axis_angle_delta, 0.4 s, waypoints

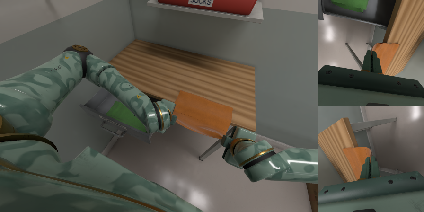R 420 -135 852, 58 1 -82, -82 -1 -58, 2. L 418 113 853, 57 0 -82, 82 0 57, 2. Base. Head 26 54. Camera 157 32 1302, 52 25 -81, 44 -90 0

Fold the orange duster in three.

right position: 2.8 -0.2 3.5; rotation: -0.08 1.00 0.00 5.1; gripper: 0.3
left position: 2.8 -0.2 3.5; rotation: 0.01 1.00 -0.01 5.3; gripper: 0.3
base: 0.0 0.0 0.0
